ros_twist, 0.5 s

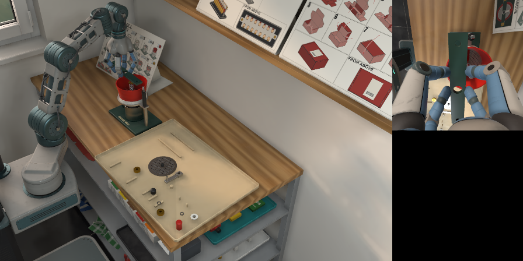R 544 219 276, -1 0 -100, 75 -66 -1, 44, tips 0 -31 156, 33 0 157, 0 32 157, -31 0 157. Base. Camera -185 -1282 1263, 47 62 -63, 80 -60 1

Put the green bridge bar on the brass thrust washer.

twist: {linear: {x: 0.010, y: 0.014, z: -0.025}, angular: {x: 0.00, y: 0.00, z: 0.00}}
gripper: {position: 0.029}
thumb: {thumb_x: 0.000, thumb_y: 0.000, thumb_z: 0.000}
index: {index_x: 0.000, index_y: 0.000, index_z: 0.000}
middle: {middle_x: 0.002, middle_y: 0.000, middle_z: 0.002}
ring: {ring_x: 0.000, ring_y: 0.000, ring_z: 0.000}
cmd_vel: {linear: {x: 0.000, y: 0.000}, angular: {z: 0.000}}
